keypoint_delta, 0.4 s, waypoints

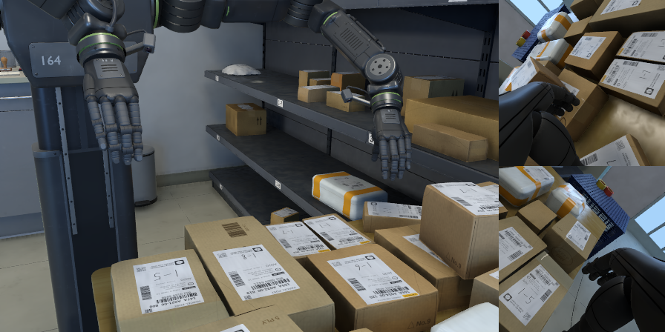R -168 163 604, 0 100 0, 45 0 -90, 81, tips 13 -10 103, 18 89 104, 3 90 105, -11 90 102, -24 88 86. L 269 282 889, -1 100 0, 3 0 100, 81, tips 13 17 100, 18 -93 102, 3 -94 103, -11 -95 99, -24 -93 82. Camera 422, 0 30 95, 100 -1 0

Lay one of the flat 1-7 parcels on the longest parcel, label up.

R500500500 L544556510520499498486500502t500499501i500499500m500499500r500500500
